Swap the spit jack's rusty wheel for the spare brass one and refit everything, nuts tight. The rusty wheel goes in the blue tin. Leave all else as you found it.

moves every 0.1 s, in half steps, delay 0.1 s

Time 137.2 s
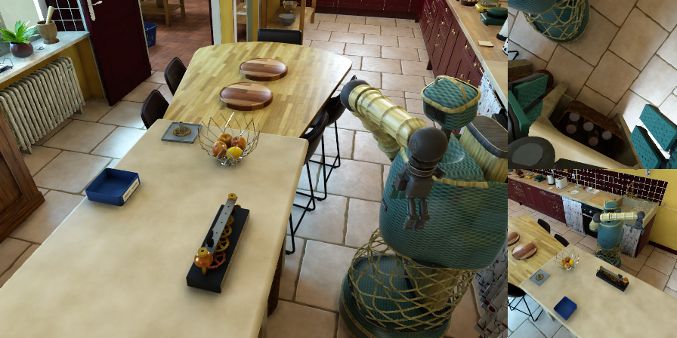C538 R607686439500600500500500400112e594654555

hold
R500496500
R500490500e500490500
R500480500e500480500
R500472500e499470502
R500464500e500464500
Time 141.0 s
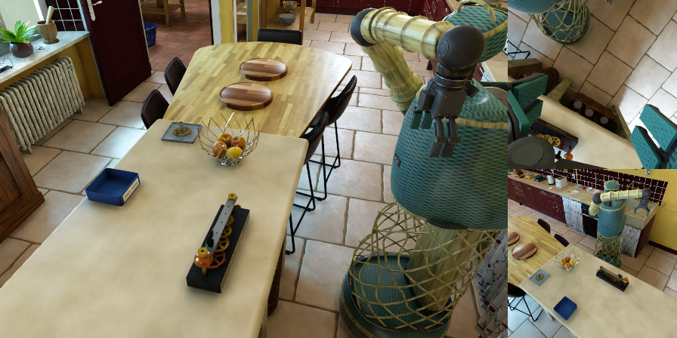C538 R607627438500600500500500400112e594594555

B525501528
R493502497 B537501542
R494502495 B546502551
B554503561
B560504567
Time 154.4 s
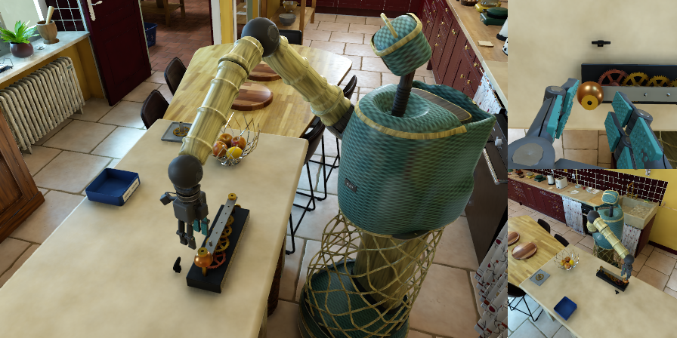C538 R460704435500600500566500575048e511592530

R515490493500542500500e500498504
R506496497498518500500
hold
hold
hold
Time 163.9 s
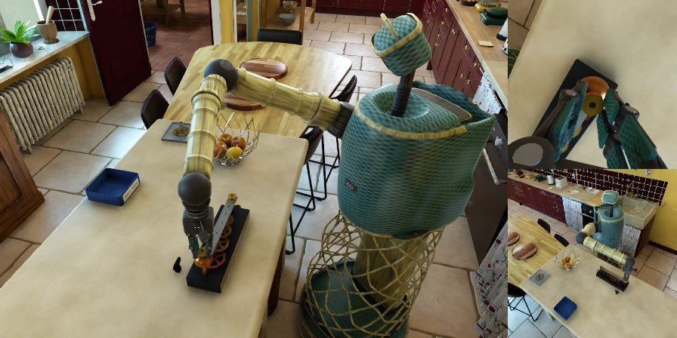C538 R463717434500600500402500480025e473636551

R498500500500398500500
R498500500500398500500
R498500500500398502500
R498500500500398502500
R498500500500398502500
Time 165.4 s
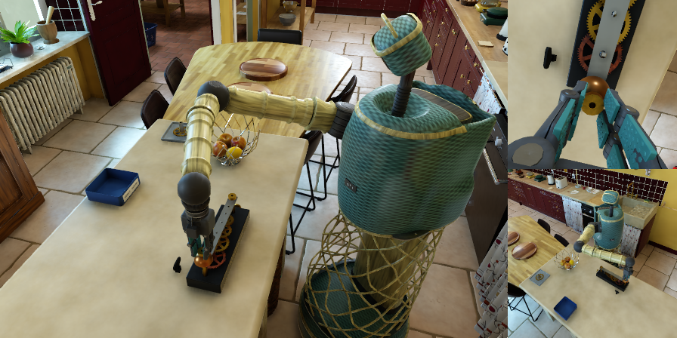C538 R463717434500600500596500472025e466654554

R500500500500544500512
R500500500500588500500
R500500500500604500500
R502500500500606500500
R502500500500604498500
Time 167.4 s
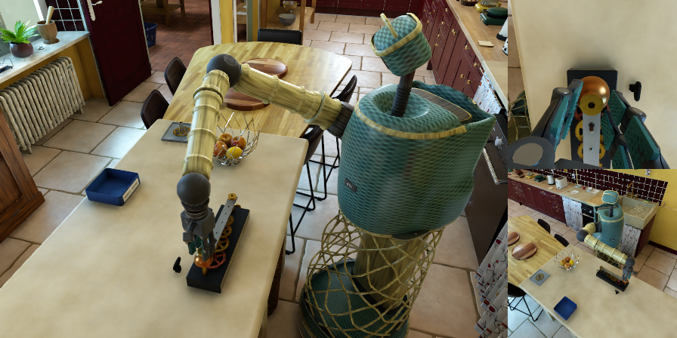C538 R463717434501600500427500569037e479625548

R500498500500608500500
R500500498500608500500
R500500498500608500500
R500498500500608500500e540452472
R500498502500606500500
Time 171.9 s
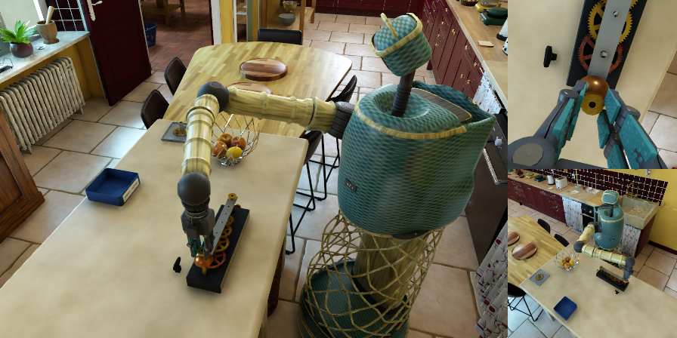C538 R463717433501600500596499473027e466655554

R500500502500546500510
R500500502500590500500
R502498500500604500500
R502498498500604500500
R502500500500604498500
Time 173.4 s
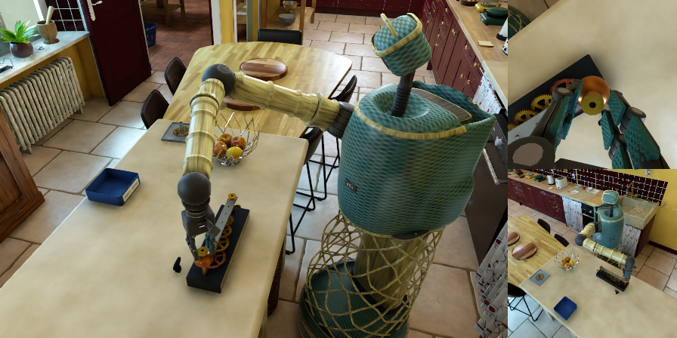C538 R463717434500600500403500475037e473635551

R502498498500604500500
R500500500500604500500
R500498502500606500500
R502498500500606500500
R502498498498608500500
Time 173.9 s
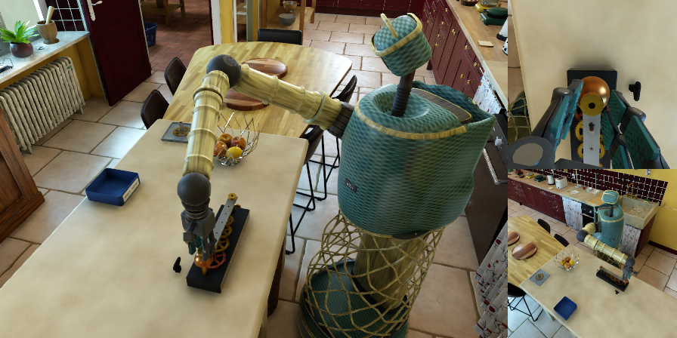C538 R463717434500600500427500569037e478625548

R500500500500608500500
R500500502500610498500
R500500500500608500500e534454479
R502498500500608500500
R502498498500608500500
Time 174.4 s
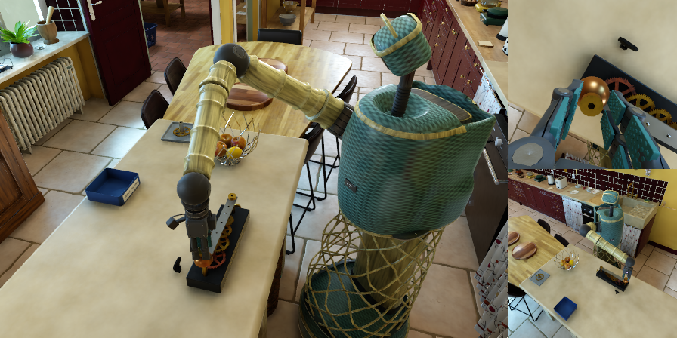C538 R463717434500600500523500597037e487614543

R500500500500606500500
R500500500500594500500
R500498500500554500500
R500498500500516500500
hold
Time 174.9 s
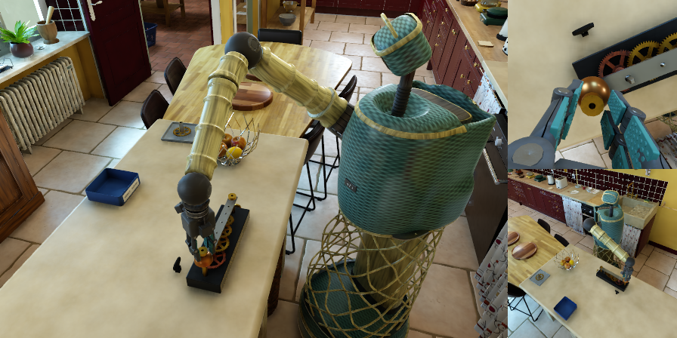C538 R463717434500600500583500555037e494607538

hold
R502500500500492500478
R502498500500478500500
R500500500500444500500
R500500500500410500500
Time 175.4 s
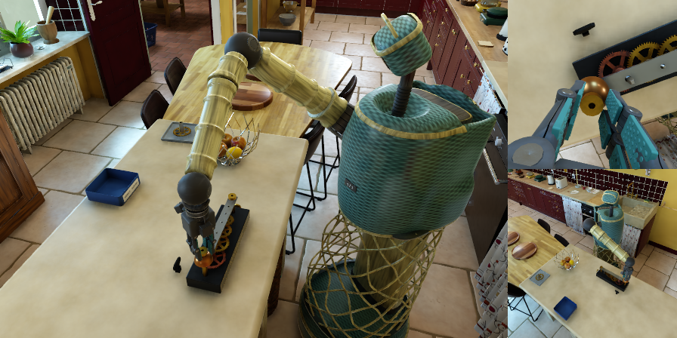C538 R463717434500600500575500566025e491609540

R500500500500394500500
R500500500500394500500e466540523
R500500500500394500500
R500500500500392500500
R500500500500392500500
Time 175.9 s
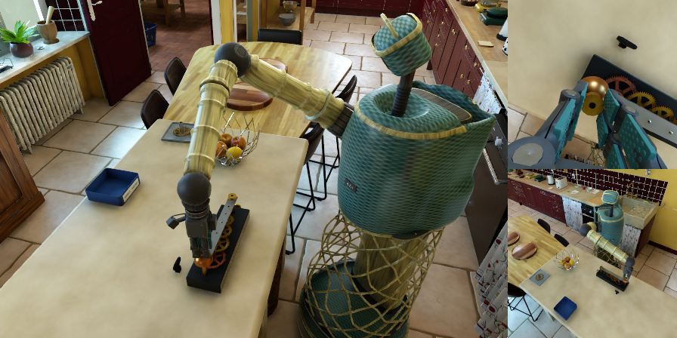C538 R463717434500600500486500599025e482621546

R500500500500394500500
R500500500500394500500
R500500500500392500500
R500500500500394500500
R500498500500394500500
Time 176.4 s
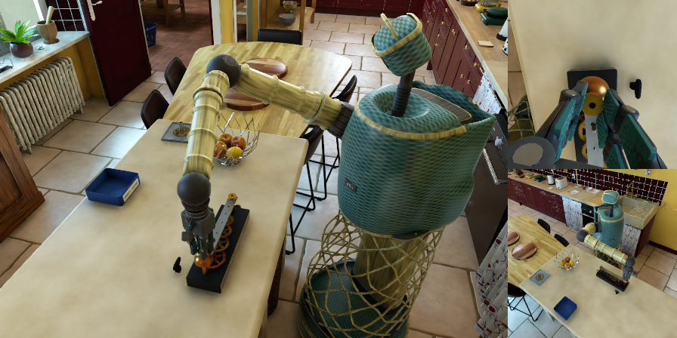C538 R463717434500600500408500538025e475632550

R500498500498396500500
R500498500498396502500
R500498500500396502500
R500498500500398502500
R500498500500398500500
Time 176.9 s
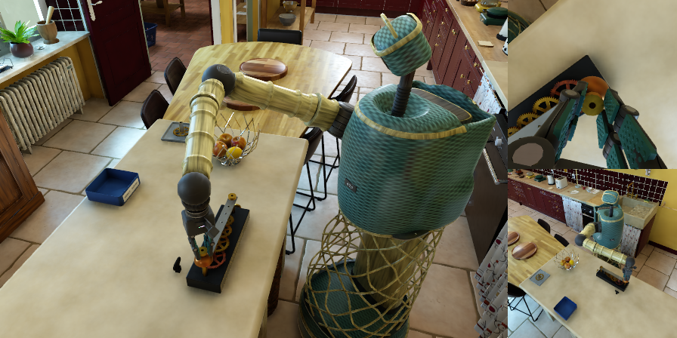C538 R463717434500600500418500443025e471641552

R500498500500398500500
R500498500500398502500
R500498500500398502500
R500498500500398500500
R500498500500398500500
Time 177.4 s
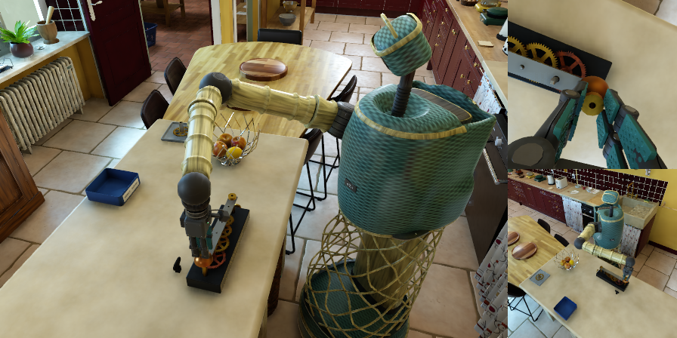C538 R463717434500600500500500400025e468648553

R502498500500398500500
R502498500500398502500
R502498500500396502500
R500498500500398500500
R500498500500414500500
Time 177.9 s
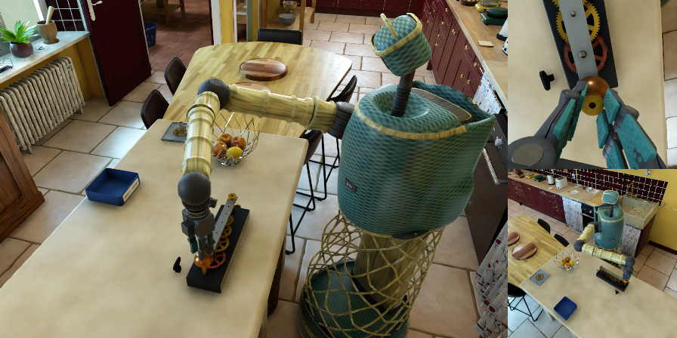C538 R463717434500600500584500445025e466654554

R500498500500456500500
R500498500500486500500
hold
hold
R502498500500544500512
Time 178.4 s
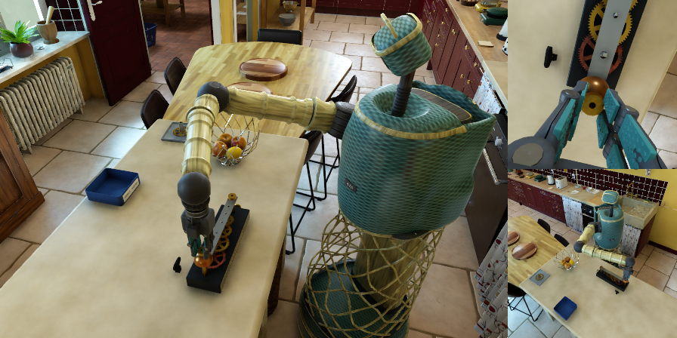C538 R463717434500600500596500472025e466655554

R500498500500586500500
R500498500500600500500
R502500500500602500500
R502500500500604500500e506482499
R500500500500604500500
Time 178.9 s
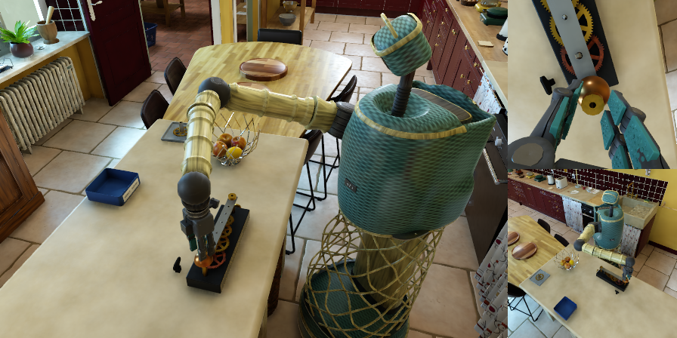C538 R463717434500600500546500411037e467649553

R500500500500604498500
R502500500500604498500
R502498500500604500500
R502498500500604500500
R500500500500606500500
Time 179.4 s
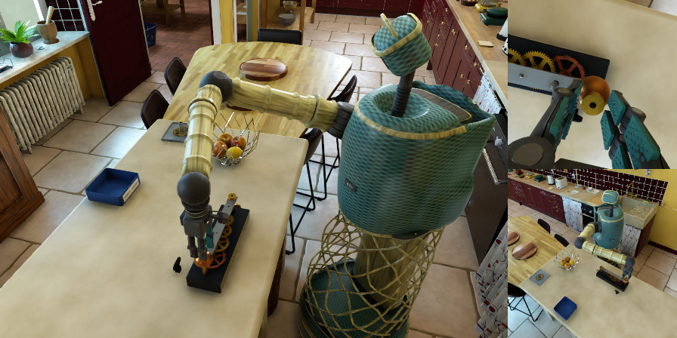C538 R463717434500600500450500413037e470642553

R500500500500606500500
R500500500500604500500
R500498500500604500500
R500498500498604500500
R502498500498604500500
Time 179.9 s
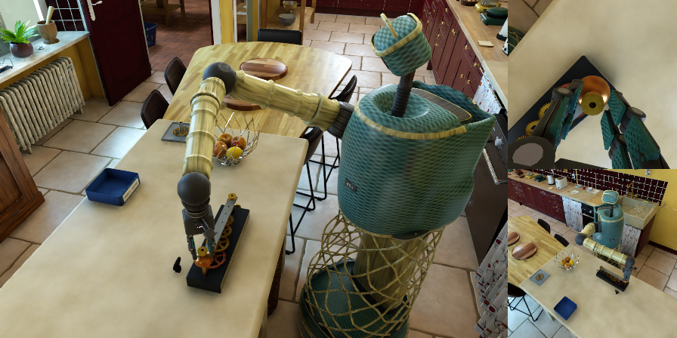C538 R463717434500600500400500495037e474633551

R502500500500604500500
R500500500500604498500
R500498498500604498500
R500498500500604500500
R502498500500602500500
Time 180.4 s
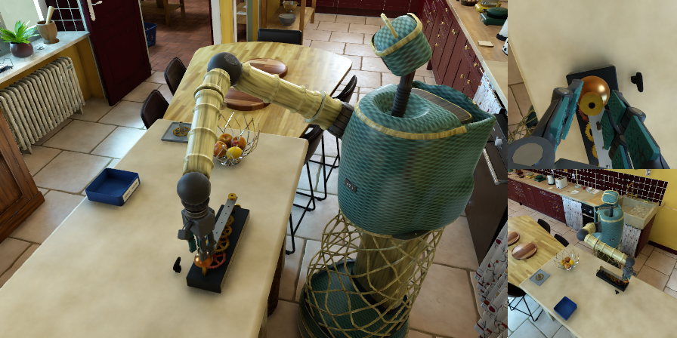C538 R463717434501600500442501582037e480623548

R502500500500602500500
R500500500500604500500
R500500500500604500500
R502500500500604500500
R502498500500604500500
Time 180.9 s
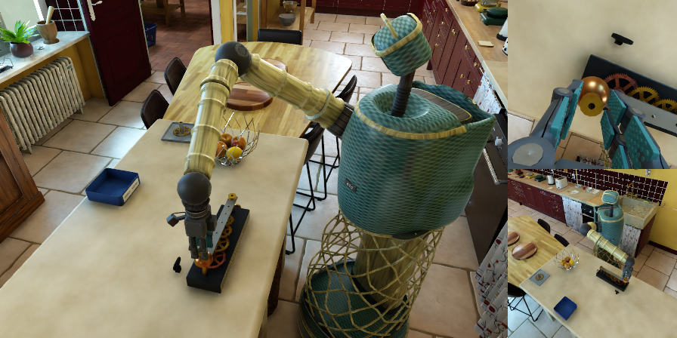C538 R463717434500600500537500593037e488613542

R502498500500604498500
R500498500500598498500
R498500500500564500500
R500500500500524500500
hold
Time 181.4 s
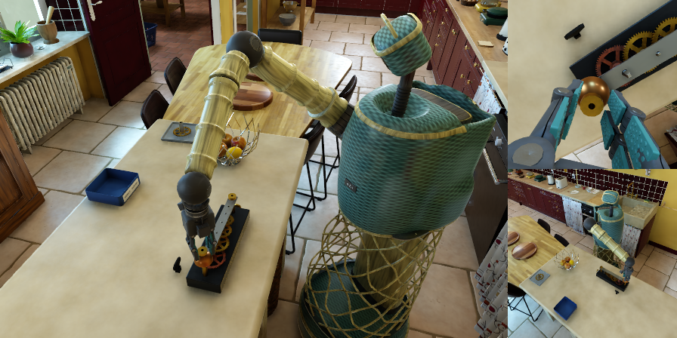C538 R463717434500600500592500539037e496605537

hold
R502500498502490500478
R502500498502478502500
R500500498500446502500
R500498500500414500500
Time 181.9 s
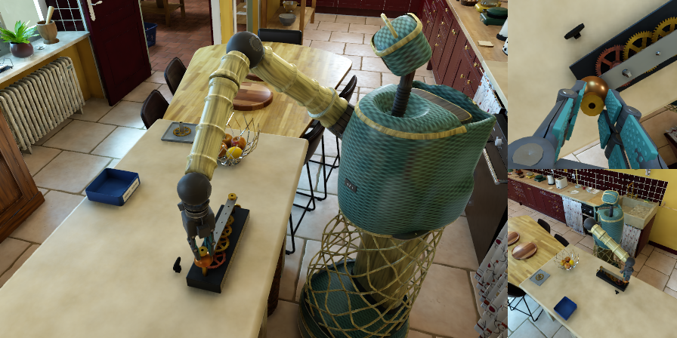C538 R463717434500600500586500551025e493608538

R498498500500400500500
R498498500500396500500
R498498500500396500500
R498498498500398500500
R500498498500398500500
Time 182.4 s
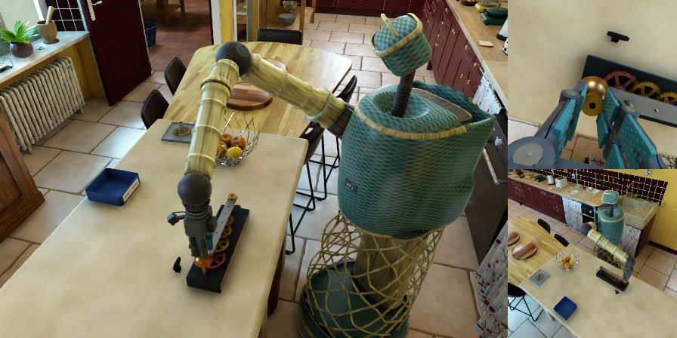C538 R463717434500600501508500600025e483619545

R500498498500398500500
R500498498500396500500
R500498498500396500500
R500498498500396500500
R500498496500398500500
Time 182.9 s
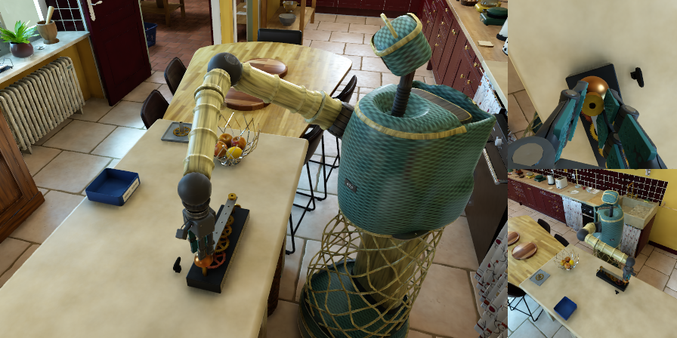C538 R463717434500600500421500562025e476630549

R500498496500398500500
R502498498500396500500
R502498498500396500500
R502498498500396500500
R502498498500398500500
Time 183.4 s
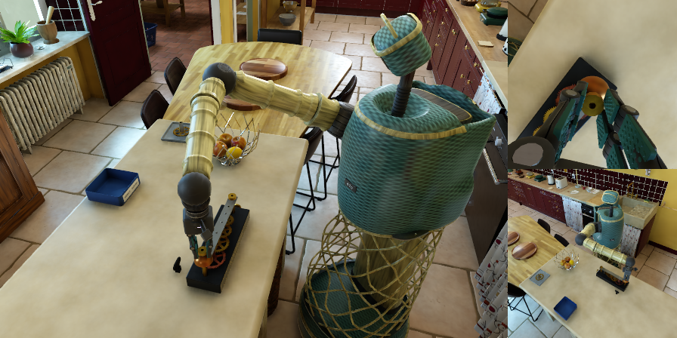C538 R463717434500600500405500468025e471639552

R502498498500398500500
R502498498500396500500
R504498498500398500500
R504498498500398500500
R504498500500396500500
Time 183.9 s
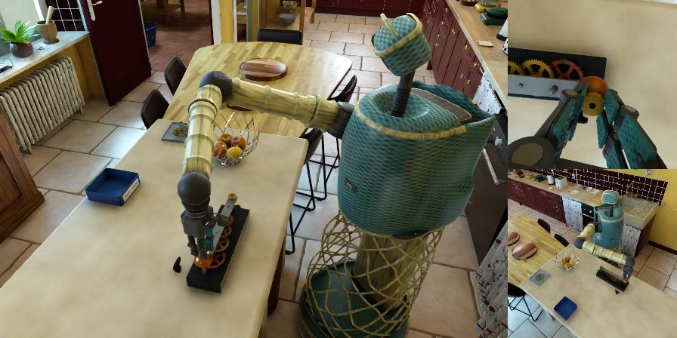C538 R463717434500600500474500404025e468647553

R502498500500396500500
R502500500500398500500
R502500500500398500500
R502500500500398500500
R502500500500396500500
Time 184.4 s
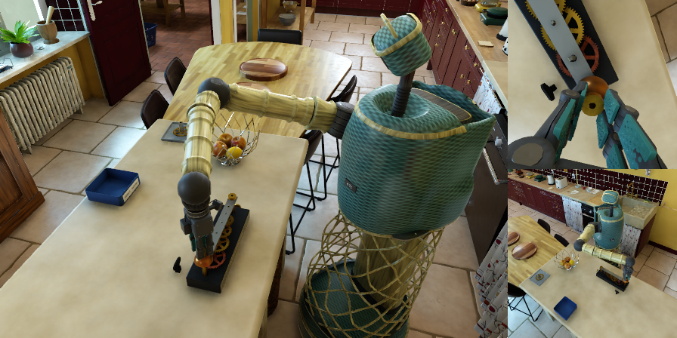C538 R463717434500600500566500425025e466653554

R500498500500404502500
R500494500500442502500
R502490500500480500500
hold
hold
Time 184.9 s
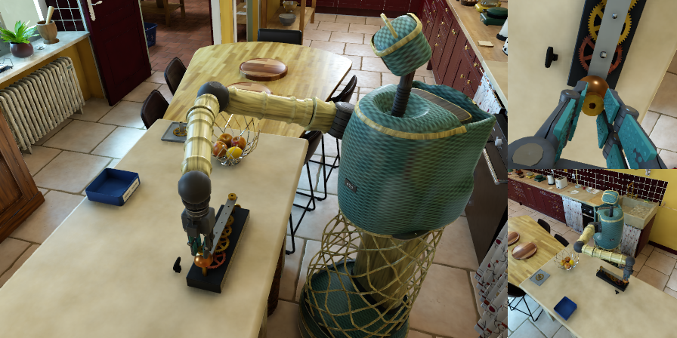C538 R463715434500600500596500472025e466655554

R500498500
R500498500
hold
hold
R502472498500504500500
R506446495500516500500
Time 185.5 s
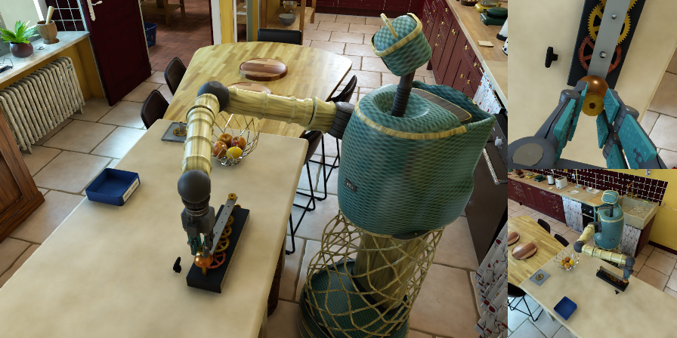C538 R463715434500600500596500471025e466654554

R513456485500548500500
R520486476500578500500
R519506470500592500500
R519512470500596500500
R521514470500596498500
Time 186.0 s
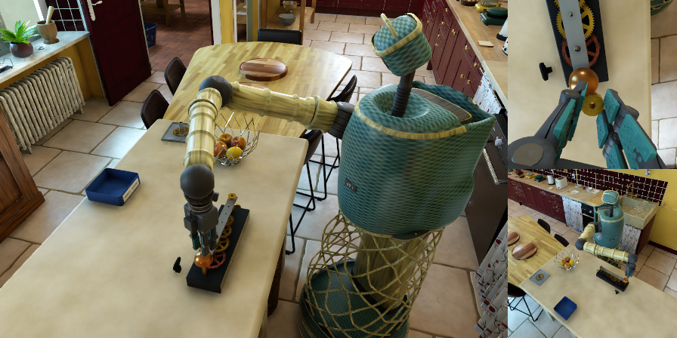C538 R467709428500600500561500421025e469646547

R522514472500594498500
R522516472500596500500
R521516470500596500500e512486471
R521514470498596500500
R520514472498596500500
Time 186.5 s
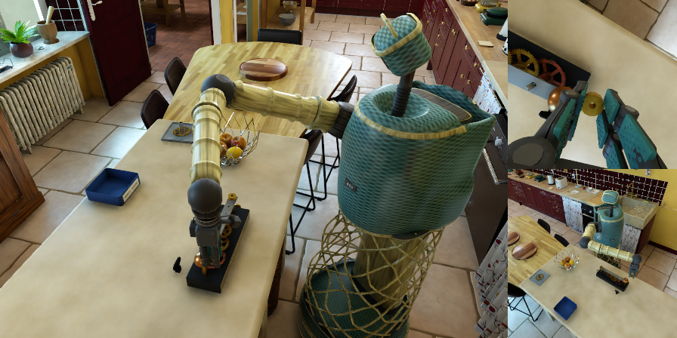C538 R473713420500600500475500403025e473641539

R520516472500596500500
R522520472500596500500
R521540470500594500500
R520558474498588500500
R514576481498570500500
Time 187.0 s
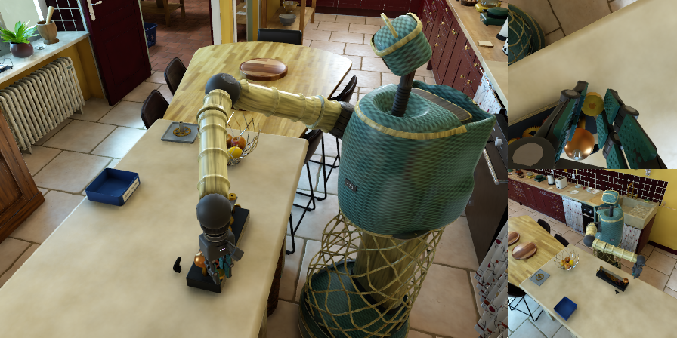C538 R478721412500600501408500460025e477638529

R509584487500546500500
R505588494500524500500
R502586498498510500500
R502580498
R500572500500500500500
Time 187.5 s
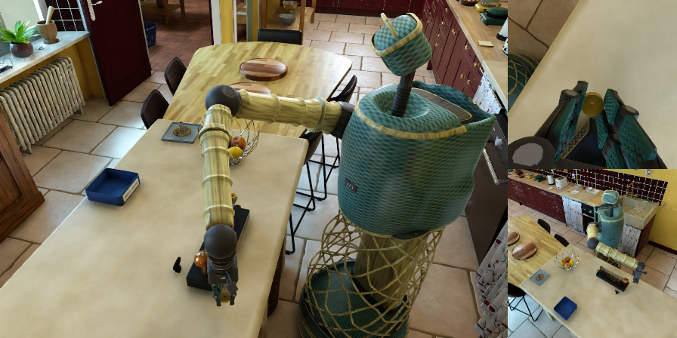C538 R480745410500600500400500491025e476647523

R500552500
R502530500
R502512502
hold
R500500500
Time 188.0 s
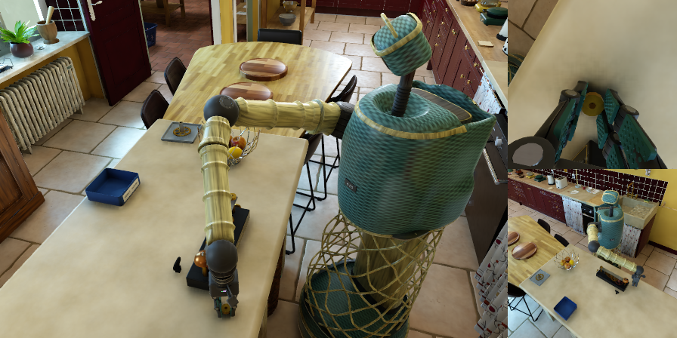C538 R480755410500600500400500490025e475651521

hold
R500500500500500500540
R500500500500500500540
R500500500500500500540
R502500500500500500523
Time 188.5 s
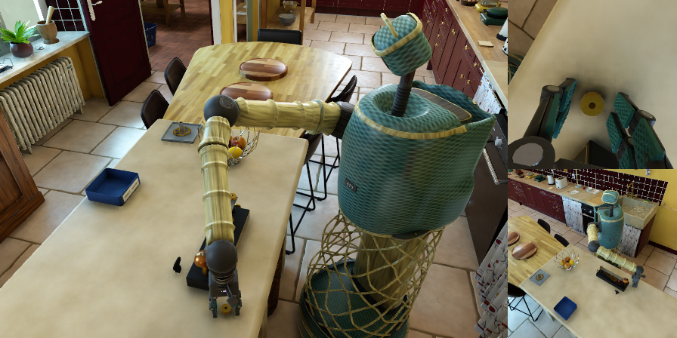C538 R480755410500600500400500490068e475652521

hold
hold
R500494500
R500470500
R500442500
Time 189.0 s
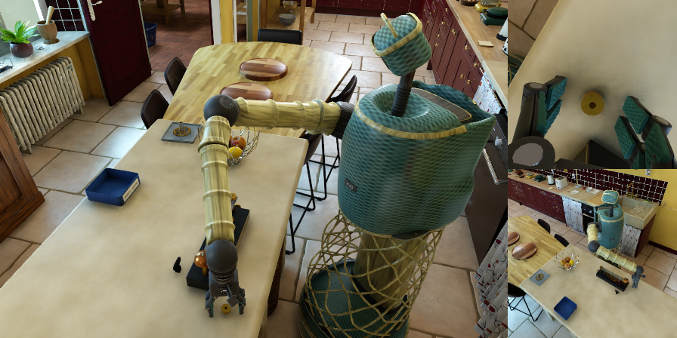C538 R480753410500600500400500490076e475650522

R500416502
R498400504500502500500
R489398513500506500500
R480402526500512500500
R470410543500518500500
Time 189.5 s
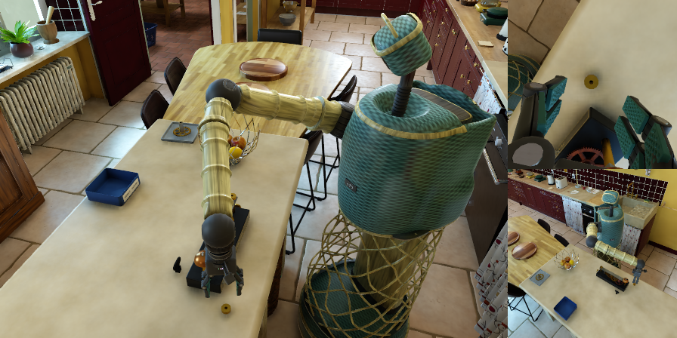C538 R477727413500600500400500495076e477637529

R461424558500524500500
R452442568502530498500
R448458573502530498500
R455472562500526500500
R468482545500520500500
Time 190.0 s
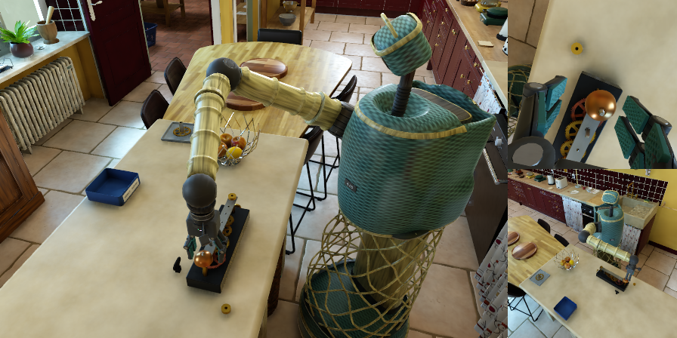C538 R465712431500600499402500521076e477629548

R484490523502510500500
hold
hold
hold
hold
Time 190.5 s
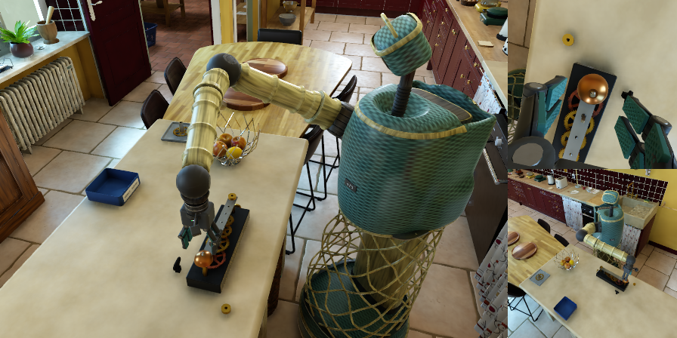C538 R463711434500600500403500525076e476628550

R500522500
R500546500500502500500
R500556500
R500552498
R500544500
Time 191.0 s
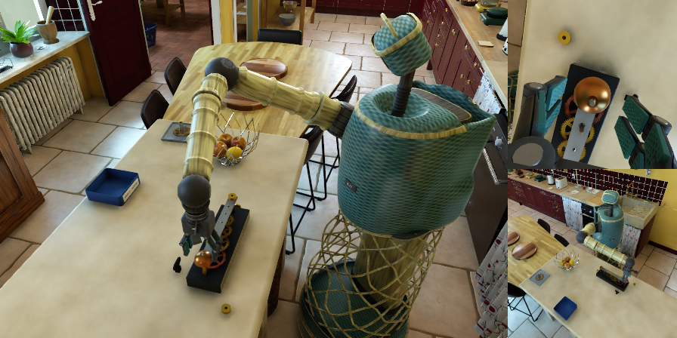C538 R463722434501600500403500526076e475632549

R500536500
R500520500
hold
R502500500
hold
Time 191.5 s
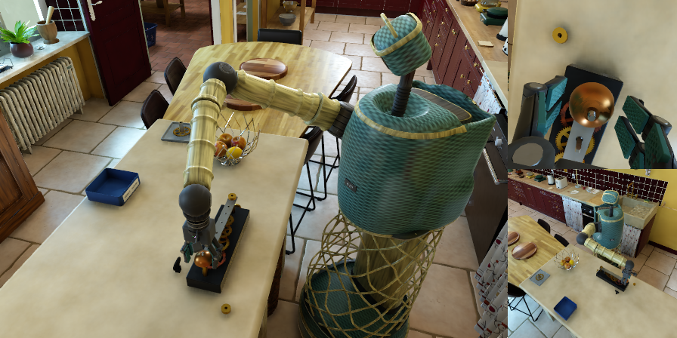C538 R463727434500600500403500526076e474635548

R500500498500500502460
R500500498500500500460
R502498500500500500460
R502498500500500500460
R502500500500500500490
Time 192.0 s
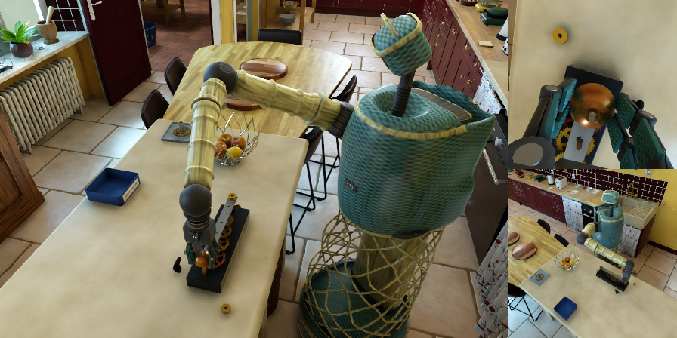C538 R463727434500600500403500526054e474634548

R502500500500500500490
R500494500500500500490
R500474500
R502450500
R502432500
R499430492
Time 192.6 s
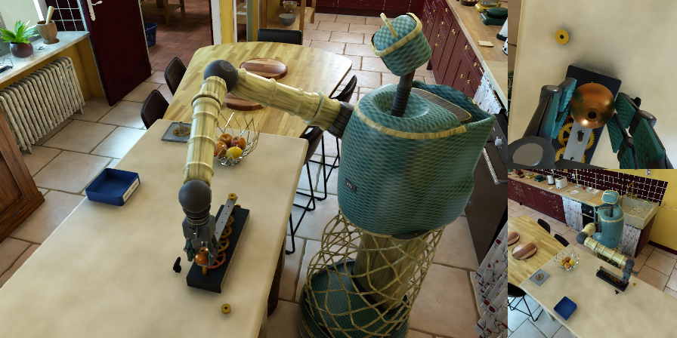C538 R463720434500600500403500526054e475631550

R491452467
R485482441
R482524427
R482554429
R485574445
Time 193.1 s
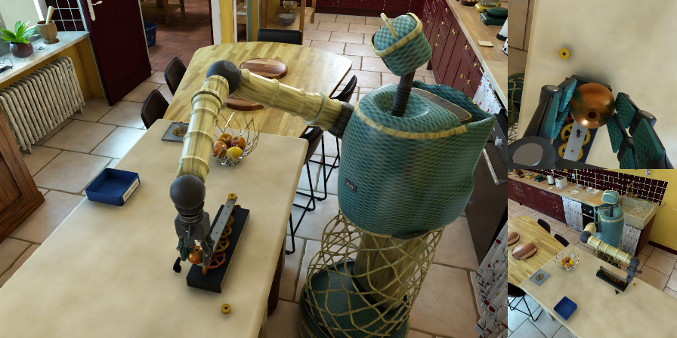C538 R460715421501600501403501526054e477634535

R489582461
R494584478
R497584490e493536485
R500584498e493534487
R500582500
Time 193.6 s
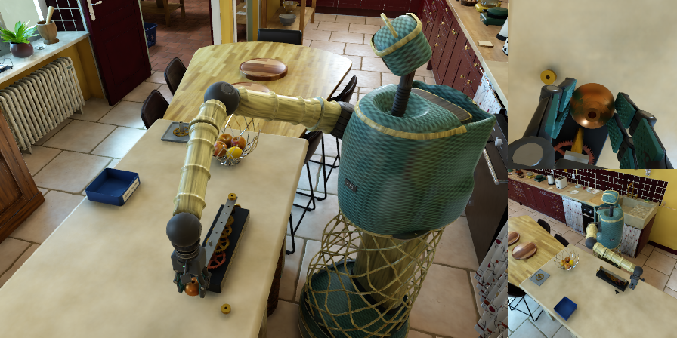C538 R457737413500600500403500526054e475646526

R502576500
R500566500
R500548500
R502528500
R502512502
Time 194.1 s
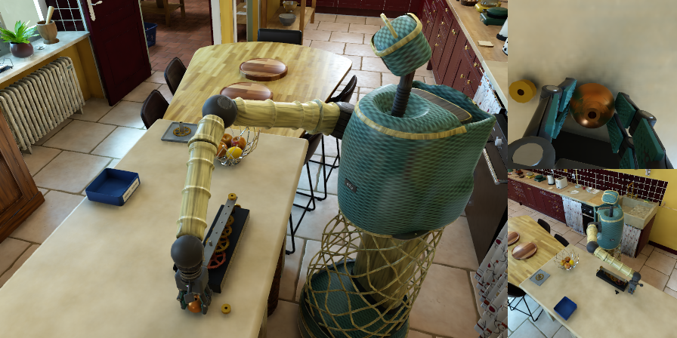C538 R457755413500600500403500526054e473654524

R500502502
hold
hold
R500500500500500500522
hold
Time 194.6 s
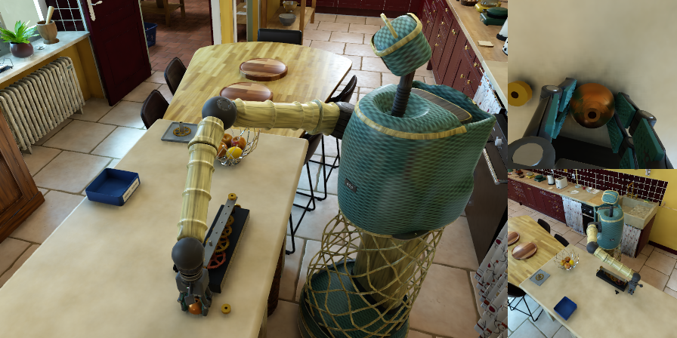C538 R457756413500600500403500526054e473654524

hold
hold
R502494500
R502474500
R500448500
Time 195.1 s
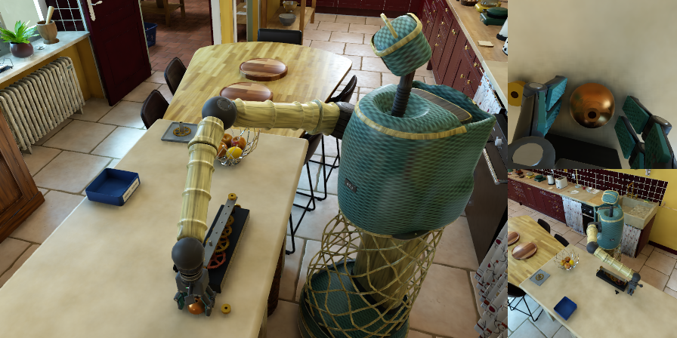C538 R457755413500600500403500526076e473653524

R500428500
R502416500
R502406504500504500500
R505400512500510500500
R509402531500522500500
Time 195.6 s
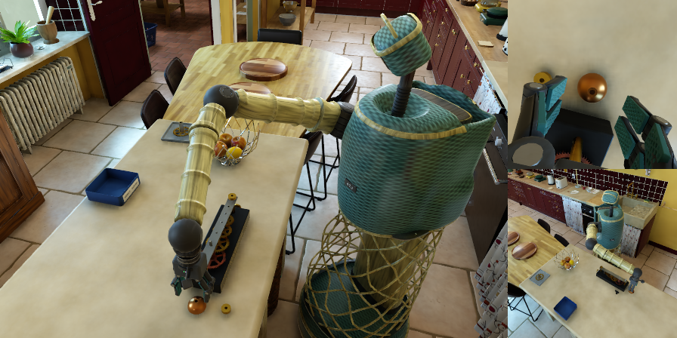C538 R457733414500600500404500528076e476641529

R515416553500536500500
R520436572500550500500
R524454586502560498500e517432577
R526472596502568498500
R527486600500572498500
